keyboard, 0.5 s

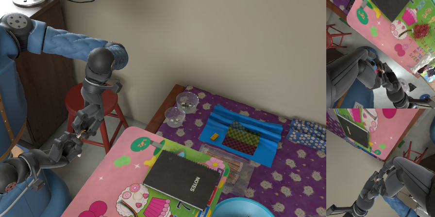R -214 788 647, 59 -38 71, 23 92 31, 0, tips 16 38 108, 25 54 109, 6 45 63, -14 43 56. L -212 787 649, -55 41 -72, -24 -91 -34, 0, tips 17 -37 108, 25 -54 110, 6 -45 64, -14 -43 58. Camera 1254, 3 72 69, 100 -4 0

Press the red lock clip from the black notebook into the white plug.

L> thumb 1 -2 -2 index 0 3 -3
